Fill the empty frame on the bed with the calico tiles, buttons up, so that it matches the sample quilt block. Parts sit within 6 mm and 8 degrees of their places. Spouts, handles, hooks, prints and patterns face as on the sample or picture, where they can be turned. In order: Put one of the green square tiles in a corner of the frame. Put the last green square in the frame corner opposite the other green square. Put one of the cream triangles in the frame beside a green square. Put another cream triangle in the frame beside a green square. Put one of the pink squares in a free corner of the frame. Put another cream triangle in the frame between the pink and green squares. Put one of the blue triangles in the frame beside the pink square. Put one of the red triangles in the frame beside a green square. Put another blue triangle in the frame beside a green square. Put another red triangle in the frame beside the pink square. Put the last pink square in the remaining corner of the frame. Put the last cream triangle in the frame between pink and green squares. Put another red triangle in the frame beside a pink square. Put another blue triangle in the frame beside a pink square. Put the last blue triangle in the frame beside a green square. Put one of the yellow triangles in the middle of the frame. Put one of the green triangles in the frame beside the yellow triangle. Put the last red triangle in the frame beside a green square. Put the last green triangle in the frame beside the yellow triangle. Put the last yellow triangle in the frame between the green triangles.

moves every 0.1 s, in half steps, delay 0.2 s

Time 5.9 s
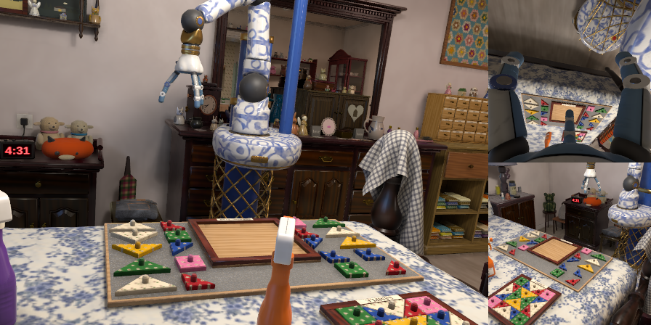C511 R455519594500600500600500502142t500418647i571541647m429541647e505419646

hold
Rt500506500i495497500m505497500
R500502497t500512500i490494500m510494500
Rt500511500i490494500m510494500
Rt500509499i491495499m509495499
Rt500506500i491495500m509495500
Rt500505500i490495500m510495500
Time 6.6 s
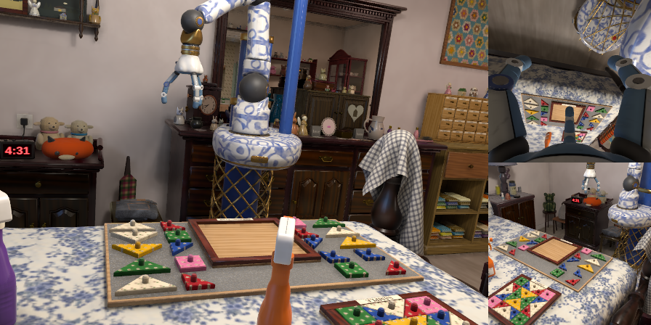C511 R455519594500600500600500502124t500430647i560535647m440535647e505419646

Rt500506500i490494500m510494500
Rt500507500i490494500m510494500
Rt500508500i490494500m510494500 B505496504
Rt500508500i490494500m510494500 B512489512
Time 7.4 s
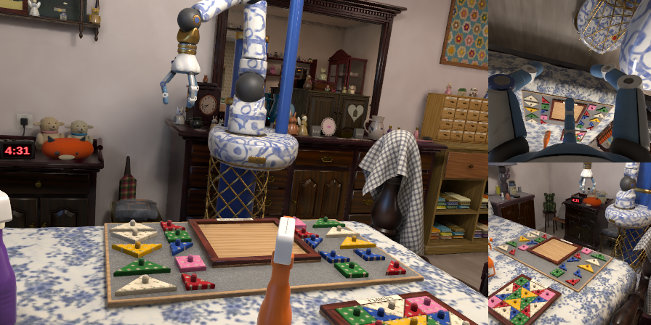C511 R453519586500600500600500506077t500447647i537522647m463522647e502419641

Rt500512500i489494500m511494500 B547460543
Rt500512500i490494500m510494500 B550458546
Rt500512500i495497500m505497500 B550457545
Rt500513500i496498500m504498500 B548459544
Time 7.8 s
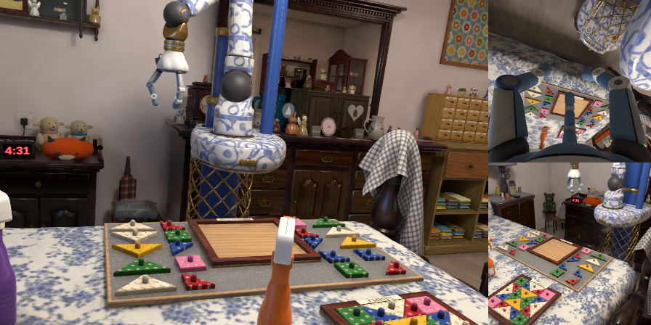C511 R447519560500600500598500518049t500460647i525514647m475514647e489419622

Rt500507500i498499499m502499499 B543463540
Rt500506498i489494496m511494496 B538467536
Rt500502500i499500500m500499500 B532472529
Rt500504499i497498499m503498499 B524479522
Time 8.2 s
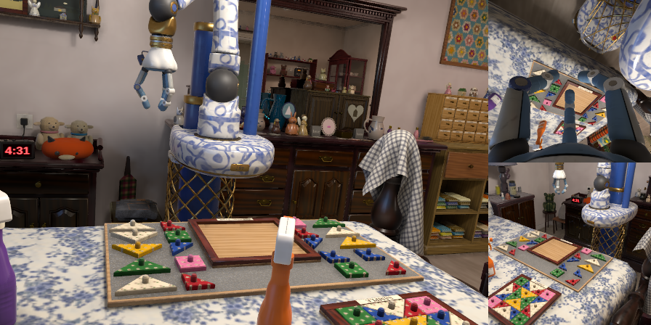C511 R444519533500600501595499530033t500473647i520512647m480512647e478419599

Rt500510497i492495496m508495496 B515487514
Rt500500501i503501501m498502501
Rt500499501i505503502m495503502
hold
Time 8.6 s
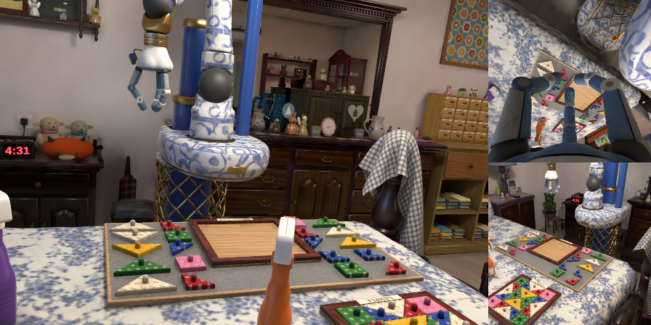C511 R444519520500600501593499536016t500480645i512507644m487507644e473419586

hold
hold
hold
hold
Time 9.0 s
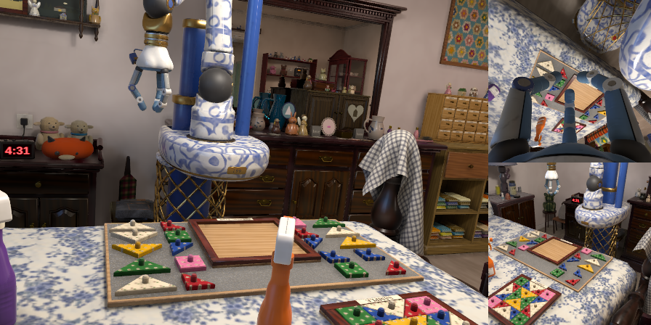C511 R444519520500600500594500535029t500477646i519511647m481511647e473419586

R501504493500500503500
R502512476501500506500
R503528453501500508500
R508546434501498511500
R517564418501498511500e510516397
R530584408500496510500e506526383
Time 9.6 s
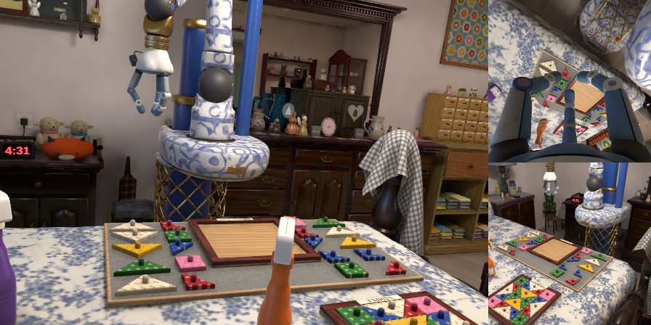C511 R444522515497600501594503535029t500477646i519511647m481511647e474419580

R542606405499496507500e503538375
R556620411499496502500e498550374
R567630423497498495500e495560381
R572628438495500491500e490564396
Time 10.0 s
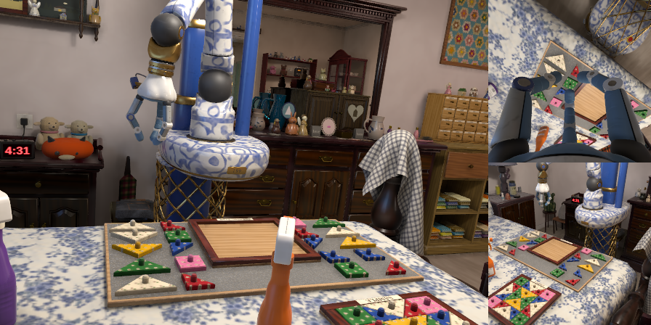C511 R449539497490599502592509538029t500477646i519511647m481511647e476425555

R574616455495500488500e489562413
R564596470495500488500e488554436
R548568483496502489500e489540457
R529536490
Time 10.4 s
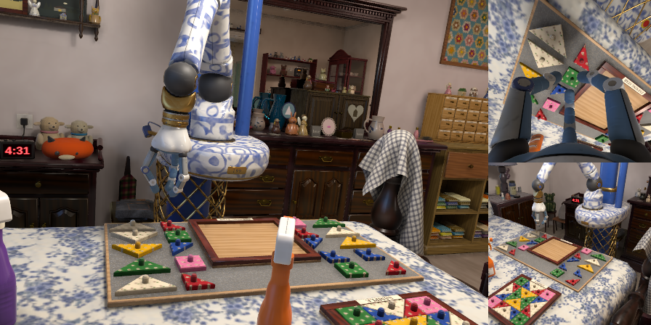C511 R464565484495600502592504538029t500477646i519511647m481511647e475438532

R513512497
hold
hold
R500500500
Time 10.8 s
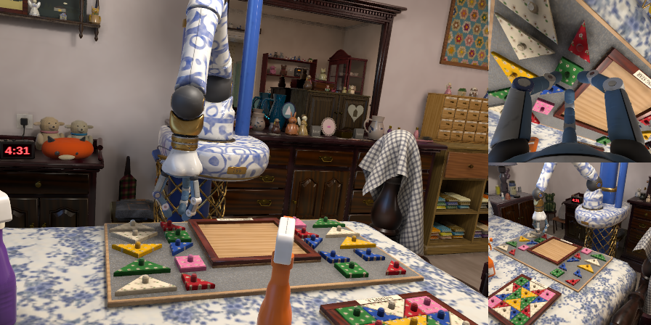C511 R471575481499600500593501537029t500477646i519511647m481511647e474444526

R500504500
R500508500
R500508500
R500504500
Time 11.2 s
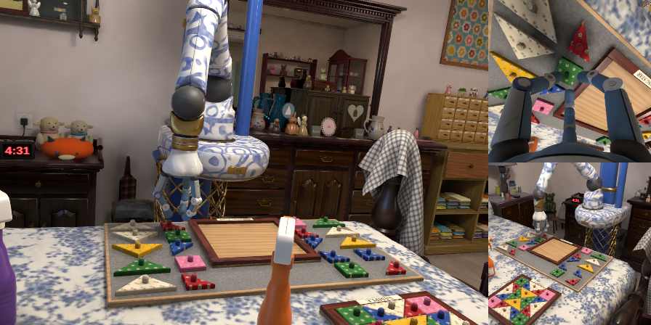C511 R471575481500600500593500537029t500477646i519511647m481511647e474444526

hold
hold
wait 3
R503514490
R505528481500498500500
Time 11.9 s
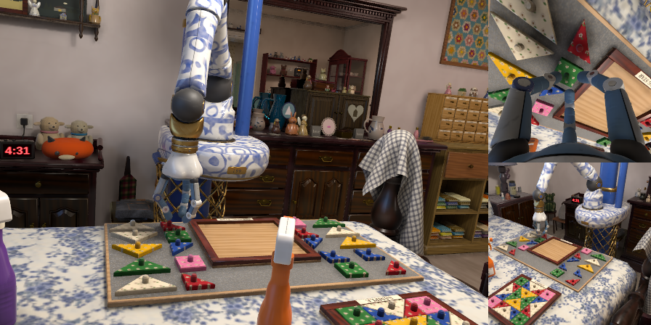C511 R471576481500600500593500537029t500477646i519511647m481511647e474445525

R506534484
R502528494
R500516500
hold
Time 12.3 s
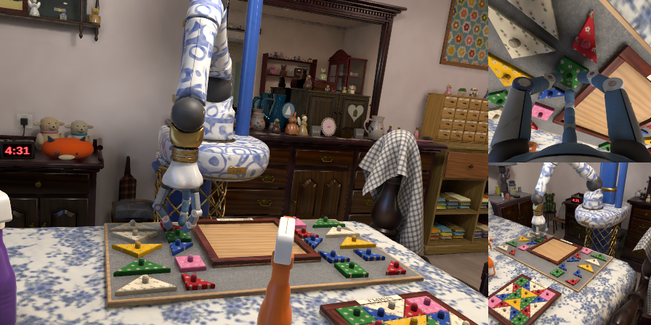C511 R472582479500600500592500538029t500477646i519511647m481511647e474449521

hold
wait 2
R500502500
R500506500
R500506500
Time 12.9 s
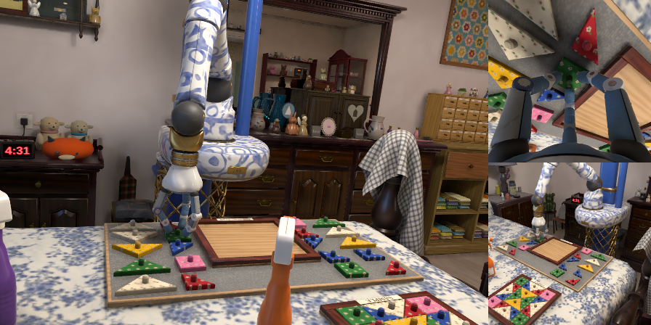C511 R472583479500600500592500538029t500477646i519511647m481511647e474450520

R500506500
R500506500
R500506500
R500500500
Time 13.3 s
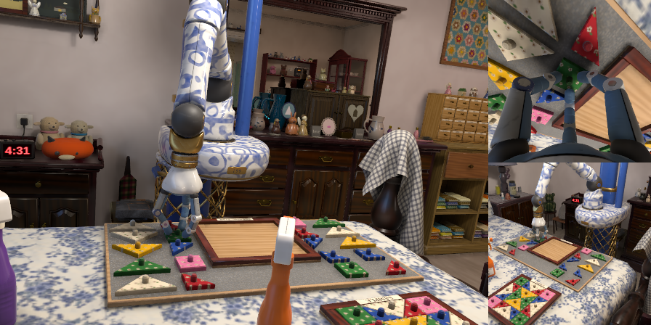C511 R472584479500600500593500538029t500477646i519511647m481511647e474451520

Ri501500500
hold
hold
hold
hold
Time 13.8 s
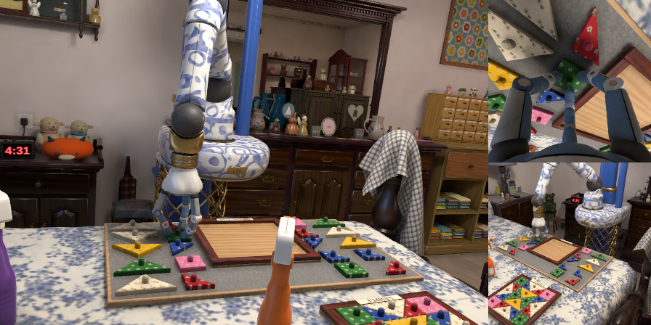C511 R472584479500600500593500538029t500477646i520511646m481511647e474451520

R500498500
R500496500m499501500
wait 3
Rt500505500i496498500m505497500
Rt500510500i491495500m510494500
Rt500511500i490495500m510494500
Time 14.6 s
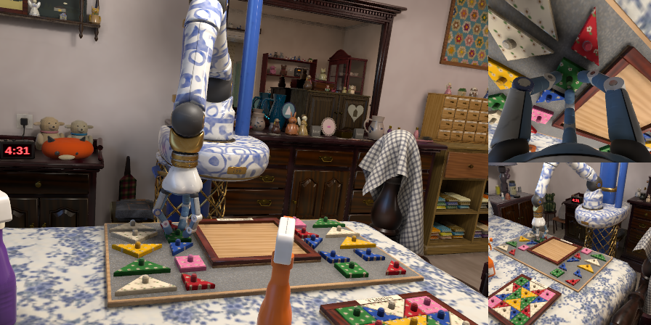C511 R472584479500600500592500538030t500477646i520511646m480512647e474451520

Rt500503499i495498498m504497498
Rt500501500i499499500m502499500
Ri499499500m501499500
Rt500505499i495497498m506497498
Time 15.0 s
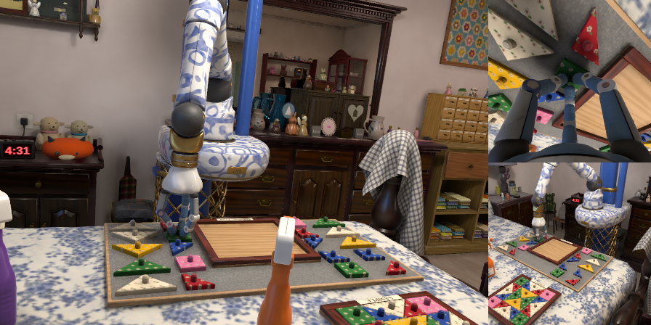C511 R472584479500600500592500538011t500487646i512507646m489506646e474451520

Rt500508497i491495495m510495495
Rt500500499i499500500m501500500
Rt500502499i496498498m504498498
Rt500505497i492495496m508495495
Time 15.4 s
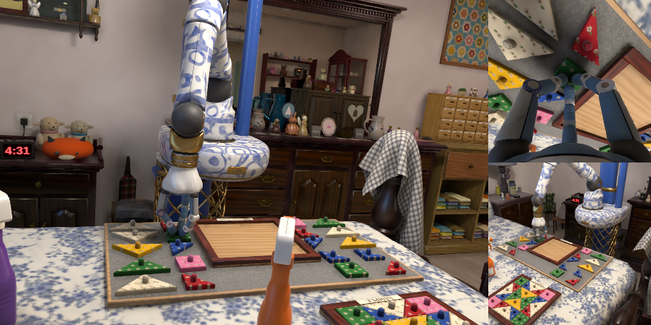C511 R472584479500600500592500538008t500488646i511506646m490506646e474451520

Rt500507497i491495495m509495495
R500494500
R500484500
R503472500500502500500
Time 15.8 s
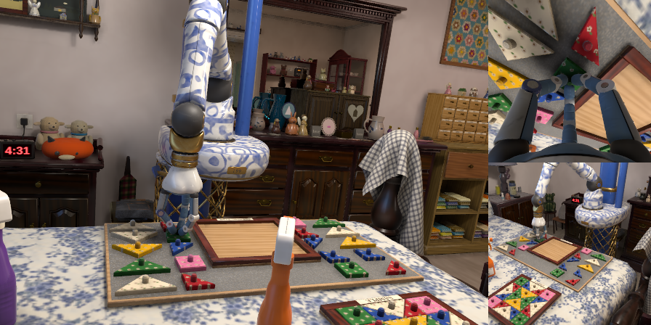C511 R472584479500600500592500538007t500488646i510506646m491505646e474451520

R507464501500506500500
R524460499501516498500
R548460496501532498500
R573468493500550500500
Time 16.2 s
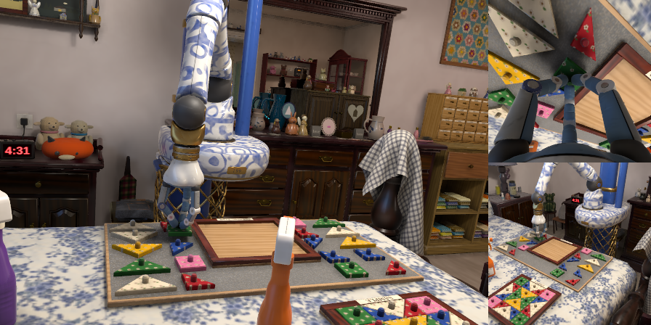C511 R473579479500600500593501536007t500488646i510506646m491505646e474447523

R596482491500566500500
R610494490498576499500
R615500489500578497500
R615500489501580498500
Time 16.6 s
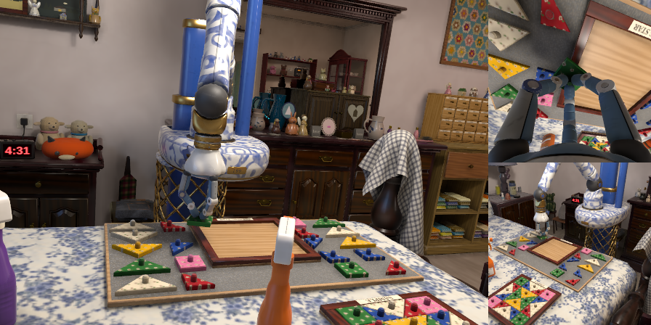C511 R487572477500600500600500503007t500488646i510506646m491505646e486444526

R614500491501580498500
R613500490498578499500
R613500490498578499500
R606502492500574500500
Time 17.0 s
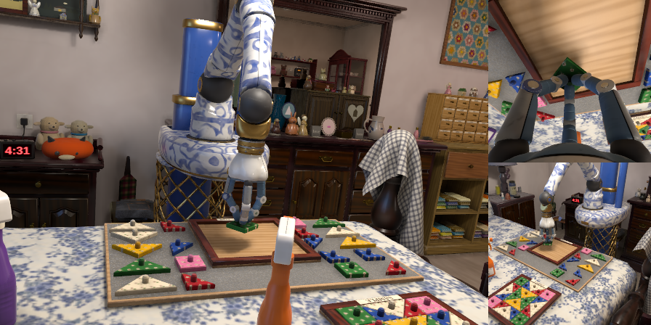C511 R511572475500600501586500448007t500488646i510506646m491505646e504448528

R589506493500562500500e568534518
R568512494498548499500e552532512
R545518496500532497500e534528503
R525518498500518497500e518520497
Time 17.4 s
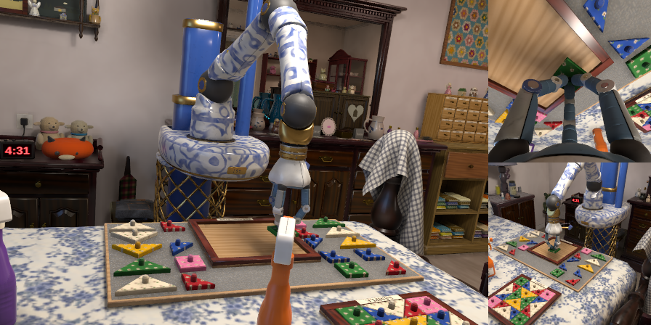C511 R532573473500600501548501412007t500488646i510506646m491505646e520454531

R510514498e507510498
Re501504498
R499502502500500500500
hold
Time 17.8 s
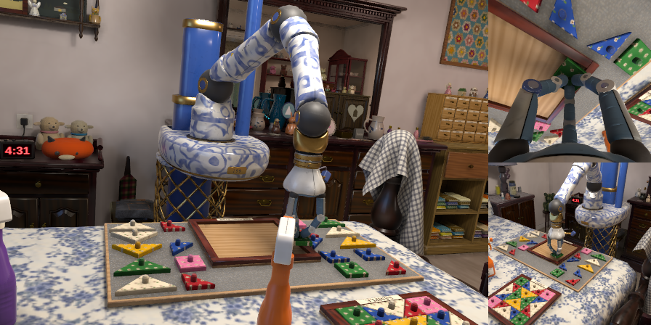C511 R539576473501600500533500406007t500488646i510506646m491505646e525459532

hold
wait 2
R497500500500496500500
R496500502500486500500
R496502502500484500500
